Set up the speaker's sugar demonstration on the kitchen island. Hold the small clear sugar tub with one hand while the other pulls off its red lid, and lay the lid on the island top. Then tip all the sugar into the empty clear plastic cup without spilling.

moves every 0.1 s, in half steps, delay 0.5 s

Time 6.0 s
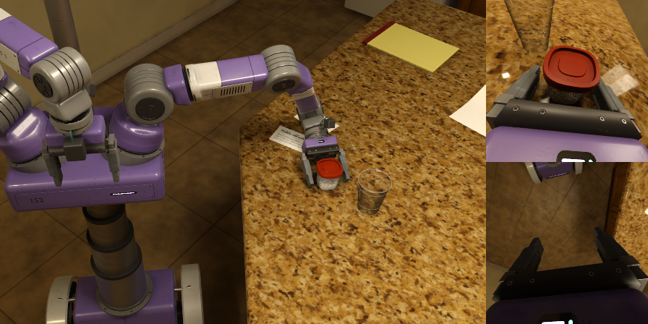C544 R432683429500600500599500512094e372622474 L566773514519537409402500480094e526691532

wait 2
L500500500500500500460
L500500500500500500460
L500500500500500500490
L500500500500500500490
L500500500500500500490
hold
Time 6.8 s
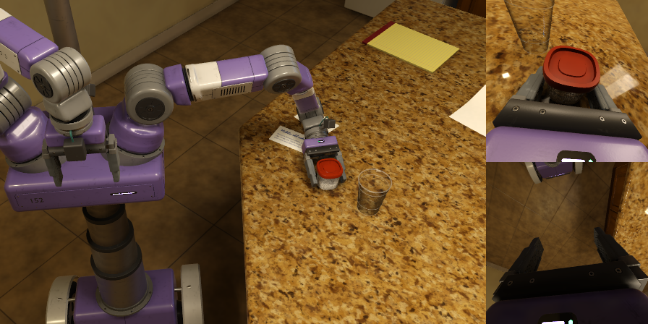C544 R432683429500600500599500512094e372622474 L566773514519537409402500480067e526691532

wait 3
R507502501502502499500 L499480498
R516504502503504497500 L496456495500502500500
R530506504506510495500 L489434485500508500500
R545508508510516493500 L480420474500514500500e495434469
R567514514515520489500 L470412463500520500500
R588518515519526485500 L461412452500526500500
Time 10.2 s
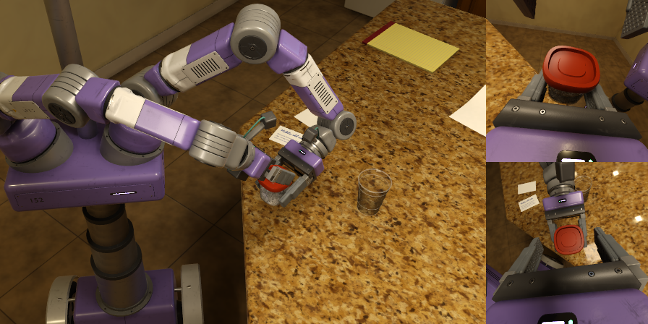C544 R521703459551571549569500427094e423661463 L520725459432537436431500573064e510647499

R504514505
R502506504
R501502502
R502500499500500500460
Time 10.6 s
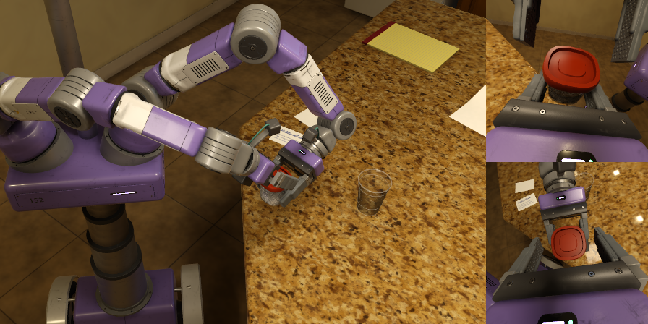C544 R523710462551571549569500427094e424663463 L520725459432537436431500573064e510647499

R499500498500500500460
R499500498500500500460
hold
R500500500500500500460
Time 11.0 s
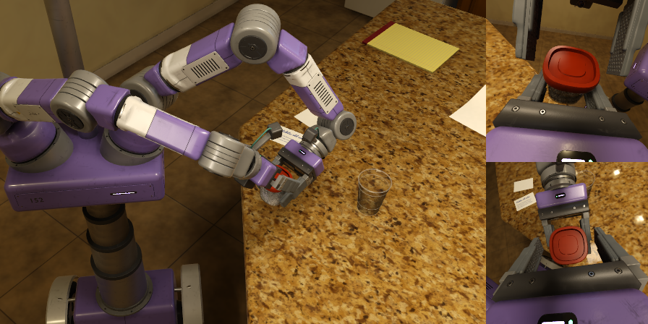C544 R524713463551571549569500427094e425664464 L520725459432537436431500573064e510647499

R500500500500500500460
R500498500500500500490 L500500500
R500494500500500500490
R500486500500500500490
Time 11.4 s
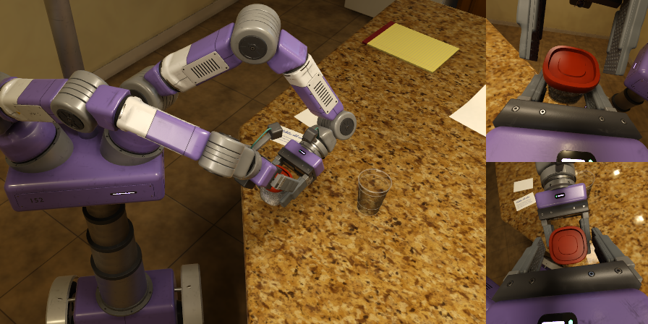C544 R524713463551571549569500427078e425665464 L520725459432537436431500573064e510647499

R500478500
R500470500
R498476501
R500478500
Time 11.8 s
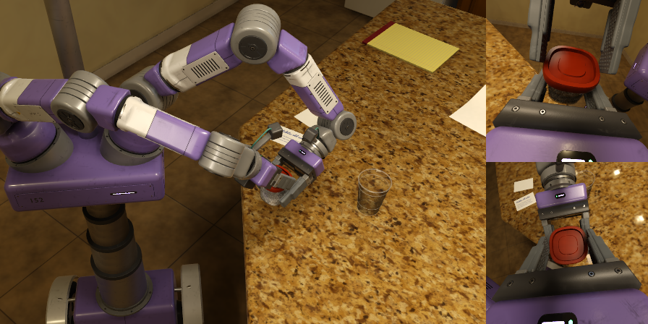C544 R524712463551571549569500427068e426665464 L520725458432537436431500573064e510647499

R496476495
R492476493
R488480488
R485486487
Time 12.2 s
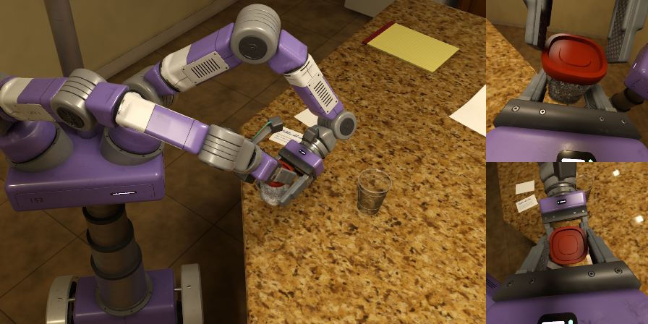C544 R524708463551571549569500427068e425664464 L520725459432537436431500573064e510647499

hold
hold
R500500500
hold
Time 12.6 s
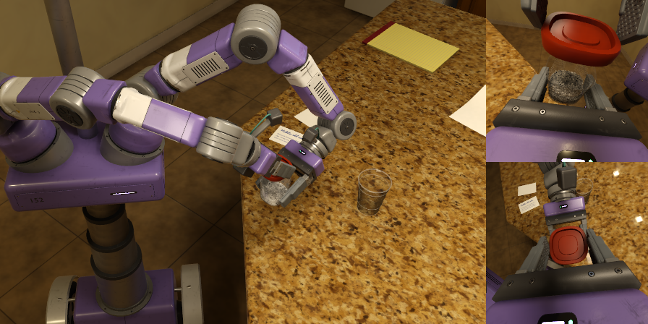C544 R523703462551571549569500427068e425663464 L520725459432537436431500573064e510647499

R501500497500502500500 L503500501
R504502489500508500500 L521504508500492500500
R509504481500516500500 L543508518500484500500
R515512469500528500500 L563512529500476500500
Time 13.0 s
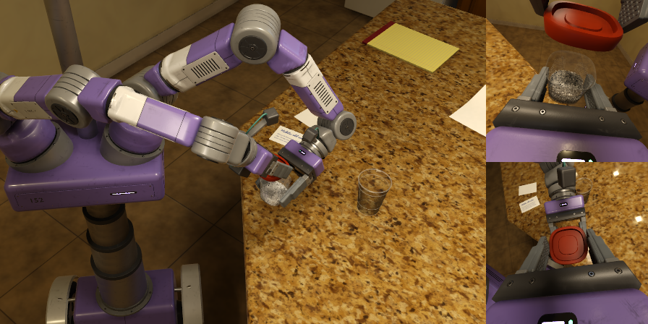C544 R521701460551571549569500427068e424661463 L520725459432537436431500573064e510647499

R518526461499536498500 L579516535500470500500
R521554453499542498500 L590518539498466501500
R523582448500544500500 L593518542500464500500
R521606453500540500500 L595518541500464500500
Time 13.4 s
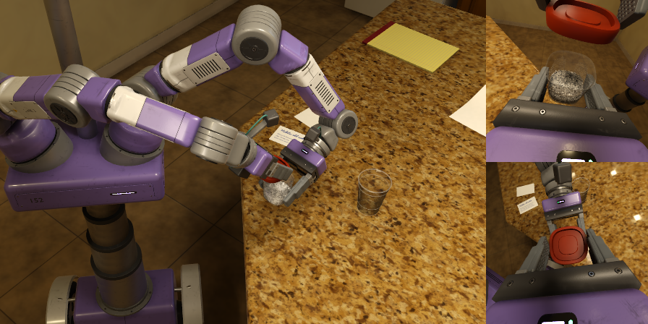C544 R522702458554571545564501423068e423660463 L524726460436537433427500569064e512649500

R517616460498536501500 L595518541500464500500
R512620464498532501500 L595520541500464500500
R511620471500526500500 L596518543499462498500
R511622475500522500500 L598518542499462498500
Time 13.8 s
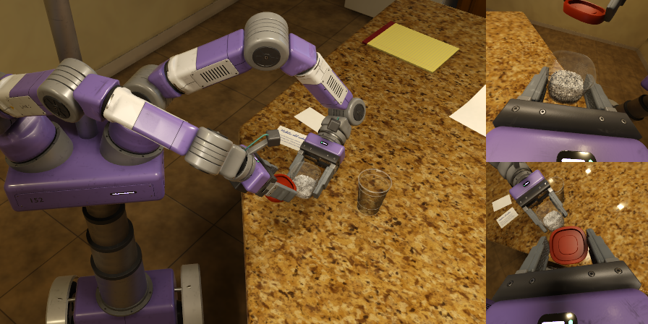C544 R526711449565570530542500409068e421658463 L541730468452537421414500552064e516654503

R509620476500520500500 L598518542500464500500
R506612480500518500500 L598514542500464500500
R505600487499514498500 L598510544500462500500
R503576492499508498500 L599508546500462500500
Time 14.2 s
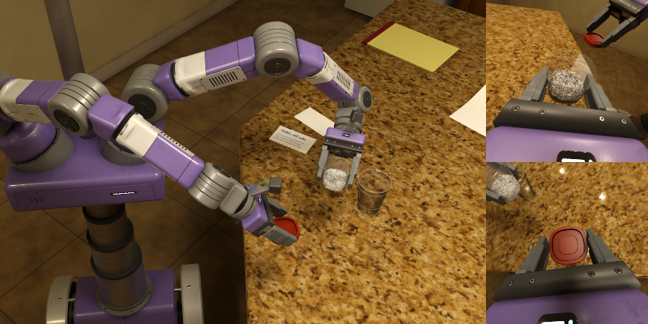C544 R530736440570571512517500401068e425665462 L562734477475537411404499527064e522663510

R502554495500504500500 L598508544500462500500
R501536497 L593516542500464500500
R500528500 L588524540500466500500
R500514500 L572524534499472498500
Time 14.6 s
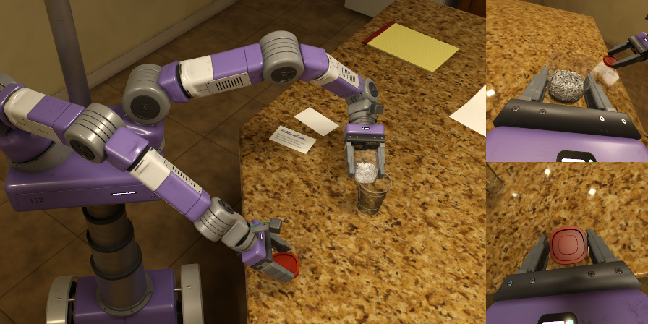C544 R532765436571571501501500400068e430686460 L586737488503537407400499496064e526675519

L553520525499478498500
R500502500500500500500 L529512511
L510504502502496499500
hold
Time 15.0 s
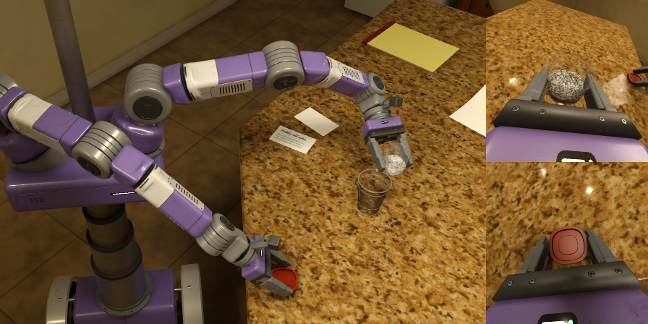C544 R532774435571571500499500400068e431694460 L604740497525537411404499473064e527684524

hold
hold
hold
hold
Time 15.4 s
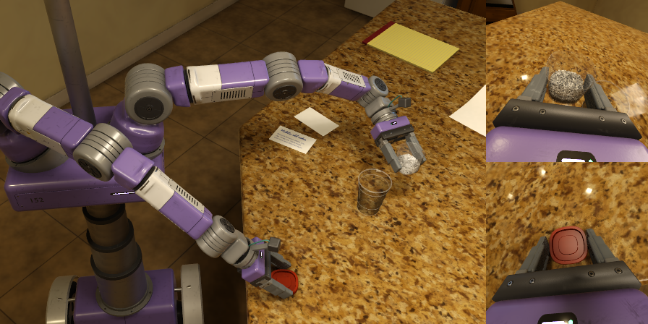C544 R532774435571570499499500400068e431695460 L614744501536537414408500461064e527694528

hold
R498502501500500500526 L502498499
L503498501502500495500
L501498502503500492500
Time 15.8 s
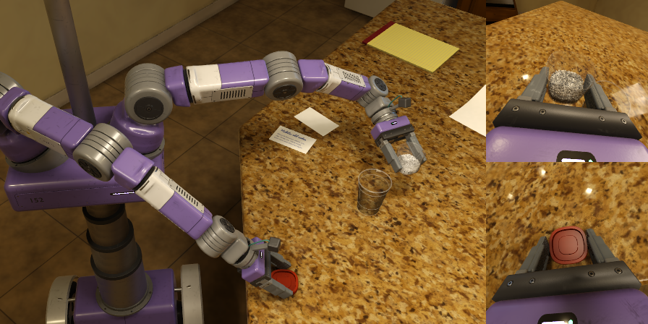C544 R532774435571570499499500400068e431695460 L614744501536537415408500461064e528693528

R500502500501500502500 L500496500504500489500
L502496499508500483500
R501500497 L504494498511500475500e500472480
R494482501 L501490497515500465500
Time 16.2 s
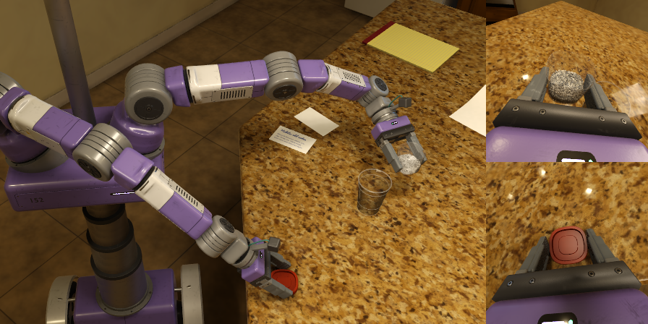C544 R532774435571570499499500400068e431695460 L614744501537537415408502461064e528693528

R486458502 L497490497519500459500
R478432505 L491486495519500454500
R471422509 L487486495521500453500
R471420513 L486488493521500453500
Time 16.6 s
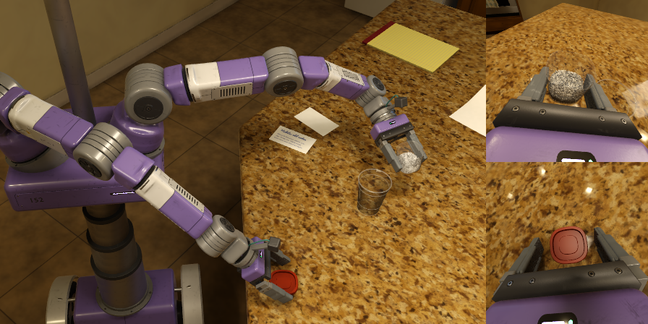C544 R532774435571571499499500400094e431695460 L614743502541537417409513461064e527689527

R473426514 L486490493520502452500
R480440513 L486492493520502452500
R484458509 L487494495521500453500
R490474507 L487494495521500453500
